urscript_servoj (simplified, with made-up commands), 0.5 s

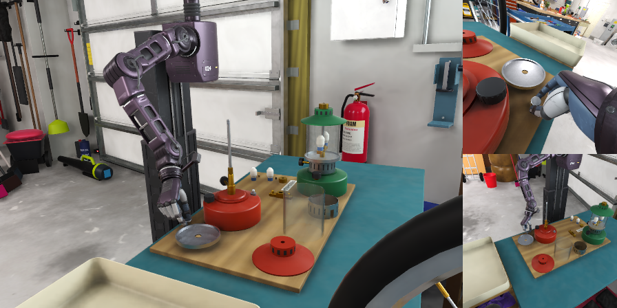R joints 15 79 -73 84 -1 -37 167, 341 -550 852, 41 7 -91, 17 -98 0, 7, tips 13 25 105, 13 52 105, 5 37 58, -8 34 52, -17 33 47. Torso joints 802. Base. Camera 862 -1260 1281, -45 85 -28, 89 46 -4
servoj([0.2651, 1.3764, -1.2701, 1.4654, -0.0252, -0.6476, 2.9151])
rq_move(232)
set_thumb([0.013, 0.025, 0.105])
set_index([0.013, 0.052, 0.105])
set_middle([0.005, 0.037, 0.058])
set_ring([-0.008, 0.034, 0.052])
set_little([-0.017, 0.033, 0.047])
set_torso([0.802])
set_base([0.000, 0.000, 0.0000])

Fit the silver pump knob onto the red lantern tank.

servoj([0.2658, 1.4755, -1.2593, 1.6271, 0.0263, -0.7196, 2.8974])
rq_move(255)
set_thumb([0.015, 0.041, 0.100])
set_index([0.015, 0.039, 0.101])
set_middle([0.005, 0.037, 0.054])
set_ring([-0.008, 0.033, 0.049])
set_little([-0.018, 0.033, 0.044])
set_base([0.000, 0.000, -0.0001])
